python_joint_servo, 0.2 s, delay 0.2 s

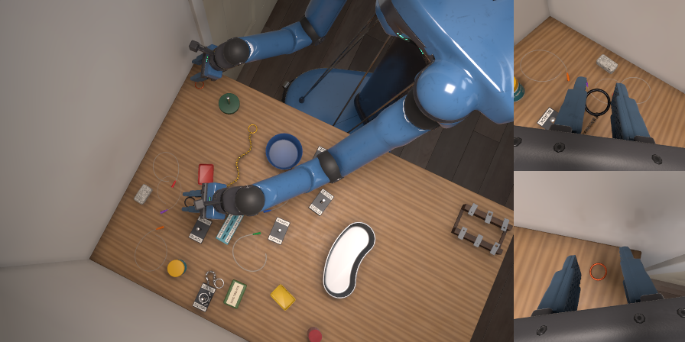R joints -9 6 122 -22 -95 -152, 545 -229 104, 54 -29 -79, -46 -89 1, 46. L joints 4 30 103 23 -85 159, 710 173 228, 71 -34 -62, -43 -90 1, 31. Torso joints 590. Base. Camera 564 357 1526, -5 -14 -99, -92 39 -1
right.servo_j([-0.149, 0.097, 2.124, -0.377, -1.655, -2.659])
right.gripper.move(0.046)
left.servo_j([0.069, 0.525, 1.790, 0.401, -1.485, 2.778])
left.gripper.move(0.031)
torso.move(0.590)
base.move(0.000, 0.000, 0.000)

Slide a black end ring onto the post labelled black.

right.servo_j([-0.158, 0.086, 2.047, -0.369, -1.559, -2.627])
left.servo_j([0.091, 0.506, 1.625, 0.266, -1.399, 2.818])
left.gripper.move(0.019)
base.move(0.000, 0.000, 0.001)
